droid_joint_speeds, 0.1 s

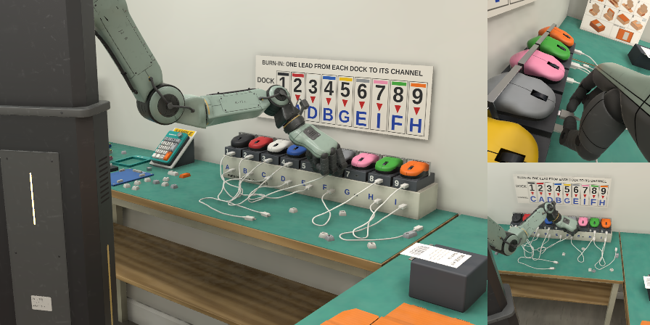R joints 48 23 70 -35 -69 90, 443 -553 83, 27 -21 -94, -58 -82 1, 0, tips 20 43 128, 25 70 131, 8 54 76, -14 51 68. Torso joints 735. Base. Camera -1298 -672 552, 95 20 -24, 21 -98 0

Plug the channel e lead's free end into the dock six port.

[-0.01, 0.04, -0.07, -0.01, 0.02, 0.02, 1.00, 0.000, 0.000, 0.000, 0.000, 0.000, 0.000, 0.000, 0.000, 0.000, 0.000, 0.000, 0.000, 0.000, 0.000, 0.000, 0.00]
